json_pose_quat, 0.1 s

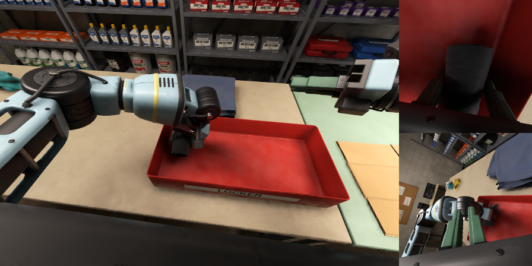R 487 -164 1136, 44 85 -29, 46 -48 -75, 11. L 504 115 857, 0 41 -91, 0 91 41, 60. Base. Head 7 52. Camera 178 9 1331, 62 8 -78, 12 -99 0
{"right": {"position": [0.487, -0.164, 1.136], "rotation": [0.501, -0.798, -0.083, -0.325], "gripper": 0.011}, "left": {"position": [0.504, 0.115, 0.857], "rotation": [0.002, -0.002, -0.977, -0.212], "gripper": 0.060}, "base": [0.000, 0.000, 0.000], "head": [0.121, 0.899]}

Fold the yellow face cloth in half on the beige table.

{"left": {"position": [0.505, 0.112, 0.859], "rotation": [0.003, -0.001, -0.977, -0.212], "gripper": 0.064}, "head": [0.120, 0.898]}
